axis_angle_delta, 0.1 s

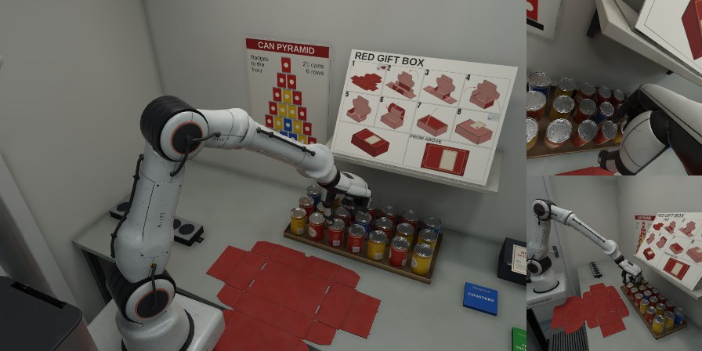R 612 -287 169, -1 2 -100, 82 -57 -2, 41, tips 21 23 177, 22 109 178, 9 62 106, -14 57 94, -30 55 84. Base. Camera -332 -517 1011, 72 38 -58, 42 -90 -6

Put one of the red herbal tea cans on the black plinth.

position: 1.8 -2.8 -1.2; rotation: -0.21 -0.03 -0.98 4.4; gripper: 4.1; thumb: 0.0 0.0 0.0; index: 0.0 0.0 0.0; middle: 0.0 0.0 0.0; ring: 0.0 0.1 -0.1; little: 0.0 0.0 0.0
base: 0.0 0.0 0.0
